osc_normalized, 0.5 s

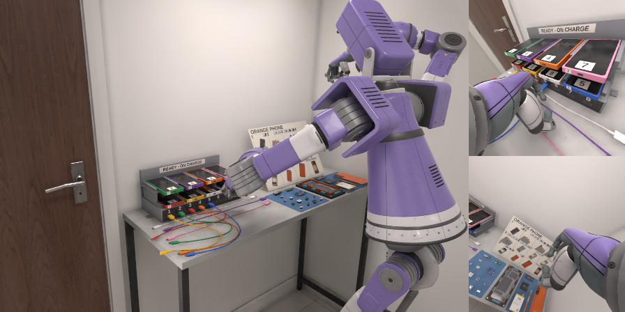R 400 -274 1331, 0 0 -100, 100 0 0, 11, tips 17 28 106, 17 66 108, 6 43 74, -10 40 66. L 498 193 905, 28 -20 -94, -56 -83 1, 13, tips 18 -28 107, 17 -67 108, 7 -44 74, -10 -40 66. Base. Camera -479 1000 1428, 74 -61 -27, -63 -77 1

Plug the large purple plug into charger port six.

[0.000, 0.000, 0.000, 0.000, 0.000, 0.000, 0.76, 0.000, 0.000, 0.000, 0.000, 0.000, 0.000, 0.000, 0.000, 0.000, 0.000, 0.000, 0.000, -0.003, -0.316, 0.016, 0.007, 0.003, -0.536, 0.74, 0.000, 0.000, 0.000, 0.000, 0.000, 0.000, 0.000, 0.000, 0.000, 0.000, 0.000, 0.000, 0.000, 0.000, 0.000]
